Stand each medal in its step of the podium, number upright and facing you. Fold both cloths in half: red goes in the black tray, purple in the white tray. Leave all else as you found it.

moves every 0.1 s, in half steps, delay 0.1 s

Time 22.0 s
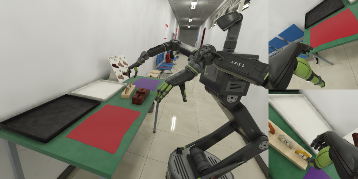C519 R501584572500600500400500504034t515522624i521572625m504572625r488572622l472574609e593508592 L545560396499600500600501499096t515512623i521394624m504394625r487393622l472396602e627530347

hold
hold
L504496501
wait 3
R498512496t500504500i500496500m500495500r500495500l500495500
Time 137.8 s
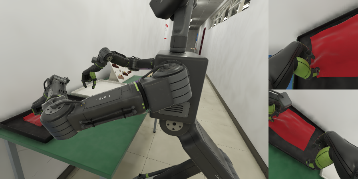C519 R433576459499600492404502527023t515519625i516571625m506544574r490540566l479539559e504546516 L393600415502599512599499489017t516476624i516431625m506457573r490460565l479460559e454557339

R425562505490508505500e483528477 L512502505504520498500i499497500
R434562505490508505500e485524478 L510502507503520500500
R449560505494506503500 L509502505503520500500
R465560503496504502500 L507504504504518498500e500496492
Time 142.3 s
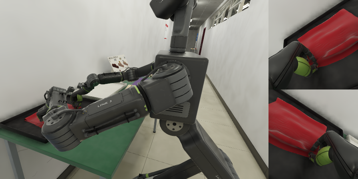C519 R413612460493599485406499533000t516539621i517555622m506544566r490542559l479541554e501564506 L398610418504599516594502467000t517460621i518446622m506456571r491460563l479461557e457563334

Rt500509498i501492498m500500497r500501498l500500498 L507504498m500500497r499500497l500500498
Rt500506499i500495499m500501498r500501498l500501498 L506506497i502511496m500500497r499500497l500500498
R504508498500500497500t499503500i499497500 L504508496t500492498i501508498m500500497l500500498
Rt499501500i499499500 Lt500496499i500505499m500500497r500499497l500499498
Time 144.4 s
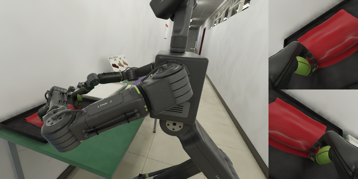C519 R413612460494599485406499533000t516539623i516554624m507545563r490543556l478542551e501563506 L399610418504599516594502467000t516461623i517447624m507455563r490457556l478458551e457563334

R504480498 L503482497
R503476497 L501474499t500493498
R501474499 L501472499
R501478499 L503478500
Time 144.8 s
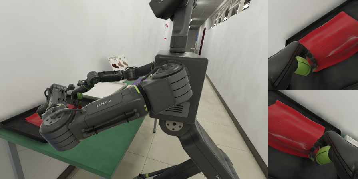C519 R413608460494599485406499533000t516539623i516554624m507545563r490543556l478542551e501562507 L399606417504599516594501467000t516461623i517446624m507455563r490457556l478458551e457562333

L503488500
hold
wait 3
R501496499
hold
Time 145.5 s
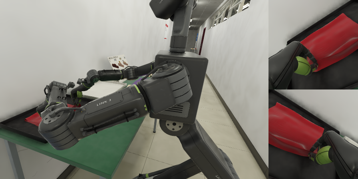C519 R413606460494599485406499533000t516539623i516554624m507545563r490543556l478542551e500561507 L399604418504599516594501467000t516461623i517446624m507455563r490457556l478458551e456561333

hold
R501498499
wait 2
R508488497500500503500 L510488495500500503500
R517478494502500507500 L517478494502500504500
R515462495503502511500 L513462495503500508500
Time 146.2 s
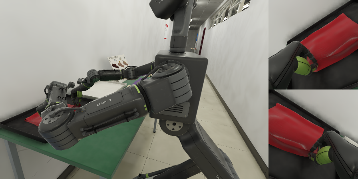C519 R413605460494599485406499533000t516539623i516554624m507545563r490543556l478542551e501561507 L399604417503599516594502467000t516461623i517446624m507455563r490457556l478458551e457560332

R506452497505502513500 L506452497504500514500
R492448503505500515500 L493448502505500515500
R482452505506498517500 L482452508505502515500
R478452507506500517500e493482502 L476452508505500515500e493482502
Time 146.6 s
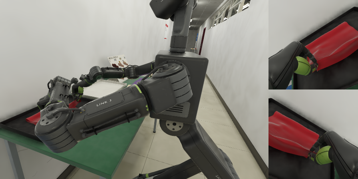C519 R414596460484598488407489534000t516539623i516554624m507545563r490543556l478542551e502560509 L400595417495598518594511467000t516461623i517446624m507455563r490457556l478458551e457559329

R478454507505500515500e492482500 L478454507505500515500
R483460506505500513500e494486500 L482460505506500514500
R487472505503500508500 L487472505505500510500
R493484502502500504500 L493484502
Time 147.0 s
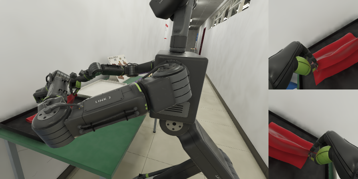C519 R409587461473596492408477533000t516539623i516554624m507545563r490543556l478542551e501556509 L395585419484596522592522467000t516461623i517446624m507455563r490457556l478458551e456556330

R500494500
hold
hold
hold
R493490502502500504500 L496490502502500504500
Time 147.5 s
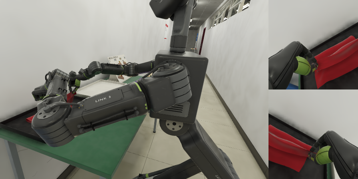C519 R408585462472596493409475533000t516539623i516554624m507545563r490543556l478542551e500556509 L393584419483596523591524468000t516461623i517446624m507455563r490457556l478458551e455555330

R483480504502500507500 L485480505502500507500
R472468507503500511500 L472466507503500511500
R461458510505500513500 L464458510505500513500
R457454512506500514500 L458454511506500514500
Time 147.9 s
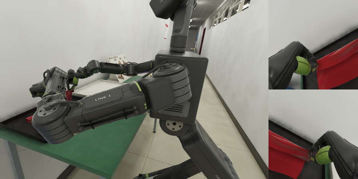C519 R403581463466594495410470532000t516539623i516554624m507545563r490543556l478542551e499555509 L389579421477594525590530468000t516461623i517446624m507455563r490457556l478458551e455554331

R455452513505500515500 L457454512505500515500
R453458514505500515500 L454458512505500515500
R448464515506500517500e479486484 L450464514506500517500
R443474515505500515500e478488480 L446474515506500517500
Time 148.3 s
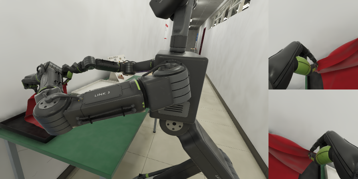C519 R392572466456590499414459530000t516539623i516554624m507545563r490543556l478542551e495552506 L378570424467590529586541469000t516461623i517446624m507455563r490457556l478458551e453551336

R440482518505500515500e476492476 L443482515505500515500
R440490518505500515500 L441492517504500514500
R440496518504500514500 L441498517505500513500
R440498518505500513500 L441500517505500513500
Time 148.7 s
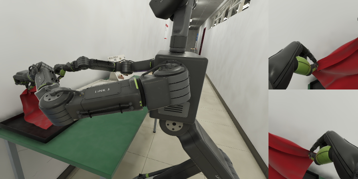C519 R378569470447585502419449529000t516539623i516554624m507545563r490543556l478542551e491550501 L365567428458585532581551471000t516461623i517446624m507455563r490457556l478458551e452550344

R444498517505500513500 L446500515505498513500
R457498512503500511500 L460498512503498511500
R471498508502502507500 L472498507503500508500
R486498504 L486498504
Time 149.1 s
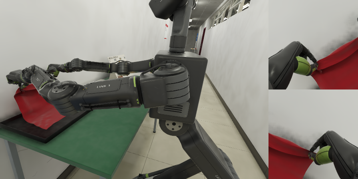C519 R366569474441581504423443527000t516539623i516554624m507545563r490543556l478542551e486550494 L353567431452581534577557472000t516461623i517446624m507455563r490457556l478458551e452548355

hold
L504496498
hold
hold
hold
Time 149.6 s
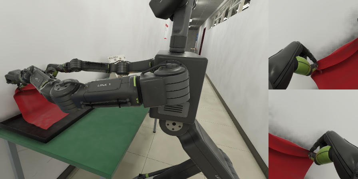C519 R365569474441580504423442528000t516539623i516554624m507545563r490543556l478542551e485550492 L352567432451580534576559473000t516461623i517446624m507455563r490457556l478458551e452547358

hold
L506500500
hold
L504498498
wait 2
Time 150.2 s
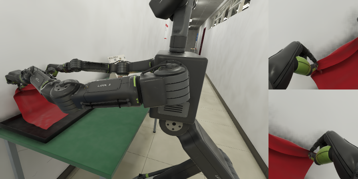C519 R365569474441580504423442528000t516539623i516554624m507545563r490543556l478542551e485550492 L352567432451580534576559473000t516461623i517446624m507455563r490457556l478458551e452548358

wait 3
R504508498 L506508497
R506518497 L505520494
R511530494500498500500 L512530490500500497500e501512490
R519532488500498497500 L521534486497500494500
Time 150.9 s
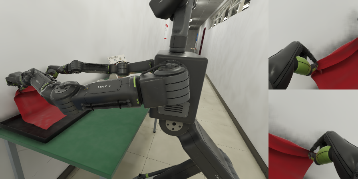C519 R365572474441580504423442528000t516539623i516554624m507545563r490543556l478542551e485552492 L352570431451580534577558473000t516461623i517446624m507455563r490457556l478458551e452549357

R535528483498500493500 L535526483497500492500
R544516481497500489500e517508520 L547516481497500489500
R549512479497500489500e517502523 L551512476497500489500
R549514479497500489500e514502521 L550514478497500489500
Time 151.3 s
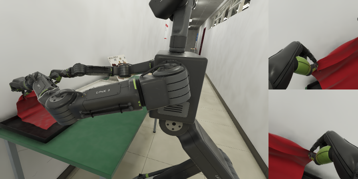C519 R373578471445584502420447528000t516539623i516554624m507545563r490543556l478542551e488555495 L360576428456584532580553472000t516461623i517446624m507455563r490457556l478458551e453553349

R546520479495500485500 L547518481495500485500
R543522482492500482500 L545522484492500482500
R540524482493500480500 L542526484493500480500
R539526484493500480500 L542528484493500480500
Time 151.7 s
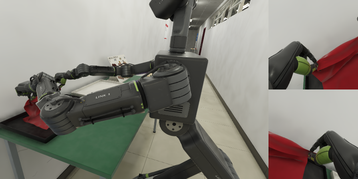C519 R383583467455589499415457530000t516539623i516554624m507545563r490543556l478542551e491556499 L370581424466590528586542470000t516461623i517446624m507455563r490457556l478458551e453555341

R539528484493498480500 L542526484493500480500
R540528485492500479500 L540526482493500480500e501494484
R539528484493500480500 L540528482493502480500
R539528484493500480500 L542528484493502480500
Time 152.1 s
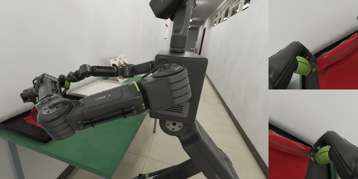C519 R391589463468595494410472532000t516539623i516554624m507545563r490543556l478542551e493557501 L379588420479595524591528468000t516461623i517446624m507455563r490457556l478458551e454556337

R539530484493500480500 L540530482493500480500
R536526484494500483500 L538526485492500482500
R529520489495500485500 L529520489494500486500
R521514492497500489500 L521514492497500489500
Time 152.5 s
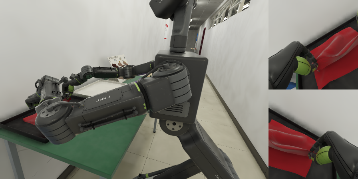C519 R399596460481598490407486533000t516539623i516554624m507545563r490543556l478542551e494559502 L387594417492598519593514467000t516461623i517446624m507455563r490457556l478458551e455556333

R511506494 L513506495498500493500
R506500497
hold
hold
L503498500
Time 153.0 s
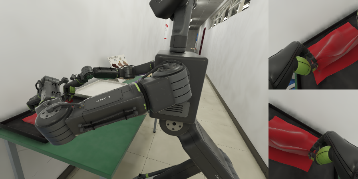C519 R401598459485598488406489533000t516539623i516554624m507545563r490543556l478542551e495559502 L389596416496598518594510467000t516461623i517446624m507455563r490457556l478458551e455557333

hold
R504502498499500499500 L506502497
R510508495498500496500 L511508494498500496500
R514514494498500493500 L515514492498500493500
R515518492497500492500e496496499 L518518492497500492500
R515522492495500490500e497500497 L518520492497500492500
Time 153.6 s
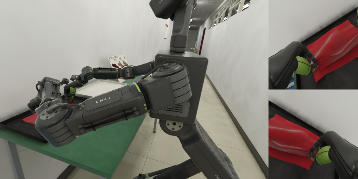C519 R403600458488598487406492533000t516539623i516554624m507545563r490543556l478542551e495560502 L391598415499598517594507466000t516461623i517446624m507455563r490457556l478458551e456557332

R512520492497500489500 L517522494497500492500
R507522495497500489500 L510522495497500492500
R497524497497500492500 L499524499497500492500
R490522502497500494500 L490522502498500493500
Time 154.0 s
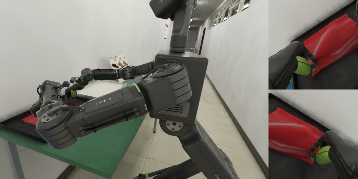C519 R406605457496599485406501533000t516539623i516554624m507545563r490543556l478542551e494560501 L394603413505599515594500466000t516461623i517446624m507455563r490457556l478458551e456559332

R487518505498500496500 L489520503500500494500
R490512505500500497500 L492512503498500496500
L499504501499500499500
hold
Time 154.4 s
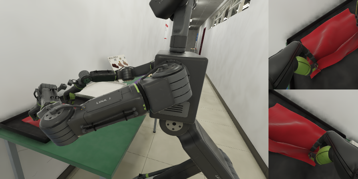C519 R403610457499599483406505533000t516539623i516554624m507545563r490543556l478542551e493561498 L392608414510599514594495466000t516461623i517446624m507455563r490457556l478458551e456559336

R503496500500500500500
L501498499
hold
R503498500t500506498i501495498m500499501r500500501 Lt500496499i501504499m500500501
R504496498t500495500i500506500m500499505r500499502l500500502 L504496498t500506501i500494501m500500502r499500503l500500502
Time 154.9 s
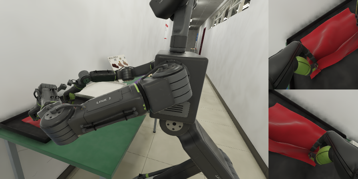C519 R403610458500599483406505533000t516539623i516554624m507545563r490543556l478542551e493561498 L392608414510599513594495466000t516461623i517446624m507455563r490457556l478458551e456559336

R507496498t499483501i499517501m500499508r500499505l501497505 L507496498t499517501i498482501m500500506r500503506l501503505
R508494497t499479501i498521501m499499509r500498505l501497507 L508494497t499521501i498479501m500501506r500502505l501503507
R508492497i499515501 L508492497t500517501
R508488497r500500502l500500504 L508488497t500508500m500500502r500500502l500500504
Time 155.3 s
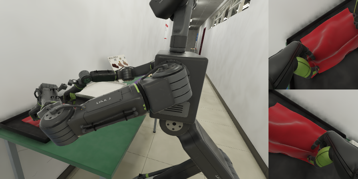C519 R404609457500599483406505533016t515525624i516569625m507544571r490541561l479539556e493561499 L393607414510599513594495466016t515475624i515431625m507456568r490460561l478461556e456560336

R508482497m500500501r500500502 L507482498t500502500m500500505r500500502
R507476495m500500501r500500502 L506474497r500500502
R506464497r500500502 L507464498r500500502
R507450498r500500502 L507452498r500500502e491474495
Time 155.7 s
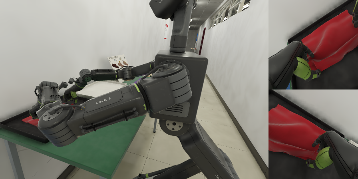C519 R405606457499599483406505533026t515518624i515576625m506543574r490541564l478539560e493560499 L394604413510599513594495466027t515482624i515424625m507456574r490459564l478461560e456558334

R507440498 L506440497
R507432498r500499501 L506432497
R508444497e493472505 L507444498
R504472498 L504472498
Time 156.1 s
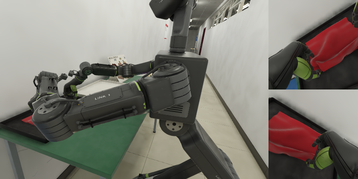C519 R406594456499599483406505533026t515518624i515576625m506543574r490541566l478539560e492556501 L395592413510599513594495467027t515482624i515424625m507456574r490459566l478461560e454553332

L503492500
R501500499
hold
hold
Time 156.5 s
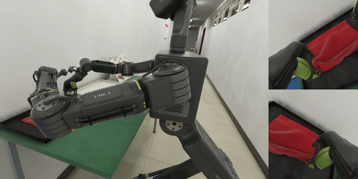C519 R406591456500599483406505533026t515518624i515576625m506543574r490540566l478539560e492553501 L395589413510599513594495466027t515482624i515424625m507456574r490459566l478461560e454551332

hold
L501496499
hold
L500498500
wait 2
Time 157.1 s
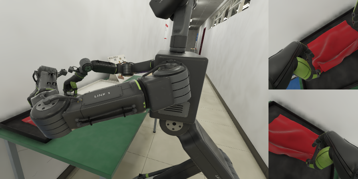C519 R407591456499599483406505533026t515518624i515576625m506543574r490540566l478539560e492553501 L395589413510599513594495466027t515482624i515424625m507456574r490459566l478461560e454551332

R500512500496500504500 L505512507504500501500
R497530503495500509500 L508528515509498502500
R497544506492500512500 L510542525513498504500
R496548504491500513500 L508546527516500506500
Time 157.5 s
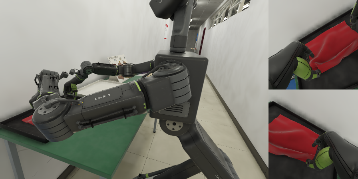C519 R406595456496598481406502533026t515518624i515576625m506543574r490540566l478539560e494556502 L396593415509598518594498467027t515482624i515424625m507456574r490459566l478461560e454554333

R497542503493500510500 L507542520513500504500
R499532501497500506500 L506536511507500501500
R500528500 L504530504
R501528499 L503530500
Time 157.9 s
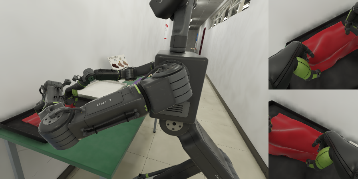C519 R405604457490597477406498533026t515518624i515576625m506543574r490540566l478539560e497562503 L397602420507597525594502467027t515482624i515424625m507456574r490459566l478461560e457560333

R503526497 L501528499
R503522500 L501524499
R503512500 L503514500
hold
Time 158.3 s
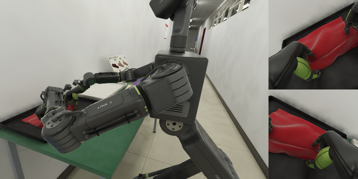C519 R405610457490597477406498533026t515518624i515576625m506543574r490540566l478539560e498565502 L397608420507597525594502467027t515482624i515424625m507456574r490459566l478461560e458563334

R501498499 L501498499
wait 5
L501496499
hold
hold
L500498500
Rt500504500i500495500 Lt500495500i500504500
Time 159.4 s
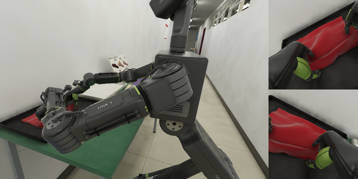C519 R405610457490597477406498533026t515518624i515576625m506543574r490540566l478539560e498565502 L397608419507597525594502467027t515482624i515424625m507456574r490459566l478461560e458564334

hold
Rt500504500i500495500 Lt500495500i500504500
Rt500504500i499495500 Lt500496500i500504500
Lt500496500i500504500
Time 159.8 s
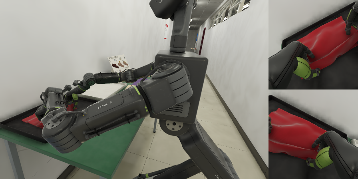C519 R405610457490597477406498533021t515522624i516571625m506543574r490540566l478539560e498565502 L396609420507597525594502467020t515478624i515428625m507456574r490459566l478461560e458564334

Rt500503500i500495500 Lt500496500i500504500
Rt500503500i500495500 Lt500496500i500504500
Rt500504500i500495500 Lt500496500i500504500
Rt500504500i500494500 Lt500496500i500504500
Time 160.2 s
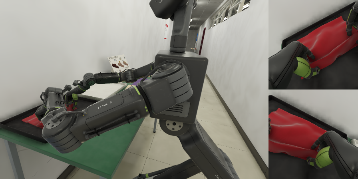C519 R405610457490597477406498533014t515525624i515566626m506543574r490540566l478539560e498565502 L396609420507597525594502467013t515473624i515433625m507456574r490459566l478461560e458564334

Rt500504500i501494500 Lt500496500i500505500
Rt500504500i501494500 Lt499496500i500505500
Rt500504500i501494500 Lt500496500i501505500
Rt500504500i501494500 Lt500495500i501505500
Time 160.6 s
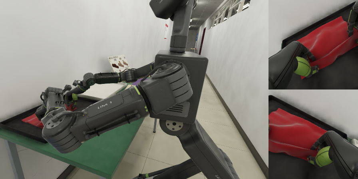C519 R405610457490597477406498533006t515530624i516559626m506543574r490540566l478539560e498565502 L397609420507597525594502467006t515468625i515438625m507456574r490459566l478461560e458564334

Rt500504500i501494500 Lt500495500i501505500
Rt500504500i501494499 Lt500495500i500505500
Rt500504500i501494498 Lt500495500i500505500
Rt499505500 Lt500495500i501505500
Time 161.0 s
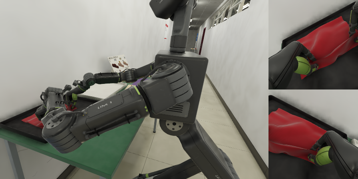C519 R405610457490597477406498533000t515535624i517552626m506543574r490540566l478539560e498565502 L397609420507597525594502467000t515462625i516444626m507456574r490459566l478461560e458564334

Rt500506500i500496499 Lt500494500i501506499
Rt500507499 Lt500493499i501507498
Ri500497499 Lt500492499
Rt501511497i501491497m500500498r500500499l501500498 Lt500493497i501508497l501500499
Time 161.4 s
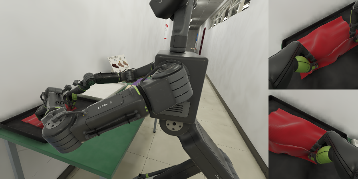C519 R405610457490597477406498533000t515536626i517552626m506543574r490540566l478539560e498565502 L397609420507597525594502467000t515461626i516446626m507456574r490459566l478461560e458564334

Rt501516495i502487495m500500497r500500497 Lt501489496i502513496m500500497r500500498l501500498
Rt501517494i502487495m500500497l501500497 Lt501483494i503519493r500500497l501500497
Rm500500497r500500497 Lm500500497r500500497
Rm500500497r500500497l501500497 Lm500500497r500500497l501500497
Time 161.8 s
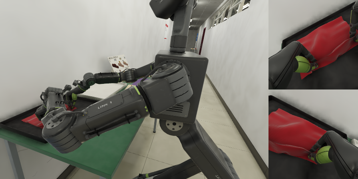C519 R405610457490597477406498533000t515536625i516552626m506543571r490540564l479539558e498565502 L396609420507597525594502467000t515461626i516446626m507456572r490460564l479461558e458564334

Rm500500497r500500497 Lm500500497r500500497
Rm500500497r500500497l500500498 Lm500500497r500500497l500500498
Rm501500497r500501497l500500498 Lm500500497r500500497l500500498
Rm501500497l500500498 Lm500500497l500500498
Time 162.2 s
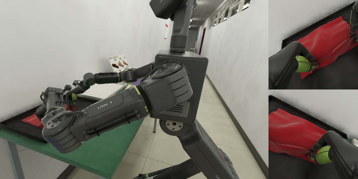C519 R405610457490597477406498533000t515536625i517552626m506544568r490540560l479539555e498565502 L397609420507597525594502467000t515460626i516446626m507456568r490460560l479461555e458564334

R503494500m500500497r500501498l500501498 L501492499501500501500m500500497r500499497l500499498
R500484500500500503500 L501482499m500500497l500499498
R497470500m500501498r500501499l500501499e495484506 L499470499502500504500
R496458502502500504500l500501499 L494458500m500499498r499499499l500499499e491478498
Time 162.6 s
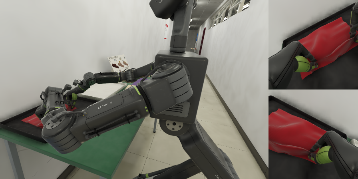C519 R405609457489597477406497533000t515536625i517552626m506544564r490541557l479540552e498565502 L396607420506597525594502467000t515460626i516446626m507456565r490459557l479460552e458563333

R492452503503500508500m500501499r499501499 L490452502503500508500
R486452504504500514500r499501499l500501499 L486452504505500515500r500498499l500499499
R483454504505500518500 L485456505505500518500
R483456504507500520500r500501499 L482456505507500520500
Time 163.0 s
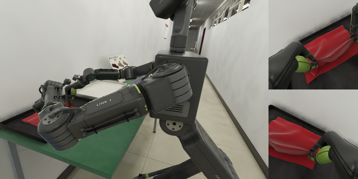C519 R402600458483596478406491533000t515536625i517552626m506545563r490542556l478541551e498561504 L394598420500596528594510467000t515460626i516446626m507455563r490458556l478459551e457560332

R482458505507500520500 L480456504508500518500
R482458505506500517500 L482456505506500517500
R483462504505500515500 L483460504505500515500
R487468502505500513500 L487470502505500513500
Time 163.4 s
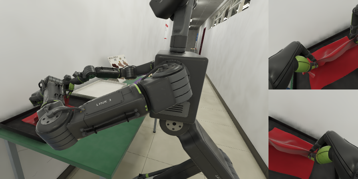C519 R397591459470594483408477532000t515536625i516552626m506545563r490543556l478542551e497560504 L389589421487594532592524468000t515460626i516446626m507455563r490457556l478458551e456559331

R493480502503500508500 L493482502503500508500
R499490499
L501496499
L501498499
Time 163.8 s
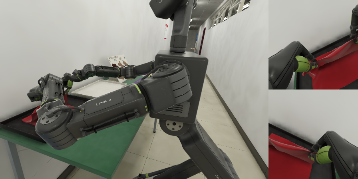C519 R395587460464592485410470532000t515536625i516552626m506545563r490543556l478542551e497559504 L387585422481592534590530468000t515460626i516446626m507455563r490457556l478458551e456559331

hold
hold
hold
R493490502502500504500 L493490502500500503500
R483480506502502507500 L483482506502500507500
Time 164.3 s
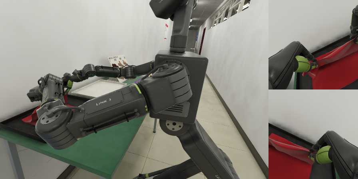C519 R395587460464592485410470532000t515536625i516552626m506545563r490543556l478542551e497559504 L386585422481592534590530468000t515460626i516446626m507455563r490457556l478458551e456559331

R472472510503502511500 L472472510503500511500
R465466512505500513500 L465468512506500514500
R462462512506500514500e484482491 L460464512505500515500
R461462513506500517500 L457464512505500515500e490484526
